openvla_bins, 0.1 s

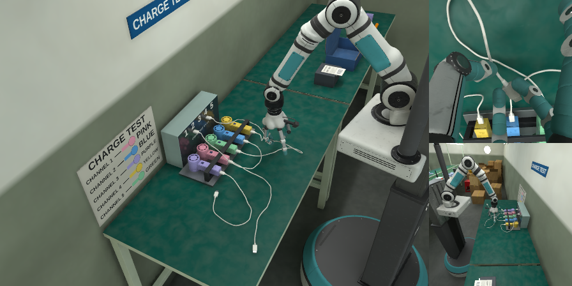R 267 -16 1699, 13 76 64, -99 8 11, 27, tips 0 -20 144, 93 -30 143, 15 17 145, -14 17 145, -102 -33 139. Base. Camera 1218, -7 -76 -65

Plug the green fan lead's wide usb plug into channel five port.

120 114 143 126 124 124 39 128 128 128 128 128 128 128 128 128 128 128 128 128 128 128 128 128 128
